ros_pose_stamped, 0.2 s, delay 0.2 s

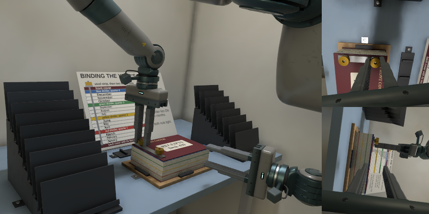R 335 25 94, 93 37 -1, 1 0 100, 40. L 509 148 96, 0 0 -100, 94 34 0, 24. Base. Camera -177 580 383, 80 -57 -21, -56 -82 10
right_pose: {position: {x: 0.3355, y: 0.0252, z: 0.0936}, orientation: {x: 0.398, y: 0.588, z: 0.584, w: 0.393}}
right_gripper: {position: 0.0401}
left_pose: {position: {x: 0.5093, y: 0.1480, z: 0.0958}, orientation: {x: 0.575, y: 0.818, z: -0.001, w: 0.002}}
left_gripper: {position: 0.0244}
base: {forward: 0.0000, left: 0.0000, turn_left: 0.000}

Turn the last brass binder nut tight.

right_pose: {position: {x: 0.3354, y: 0.0254, z: 0.0936}, orientation: {x: 0.397, y: 0.588, z: 0.585, w: 0.394}}
left_pose: {position: {x: 0.5094, y: 0.1482, z: 0.0959}, orientation: {x: 0.575, y: 0.818, z: -0.002, w: 0.001}}
left_gripper: {position: 0.0394}
base: {forward: -0.0001, left: 0.0002, turn_left: 0.000}
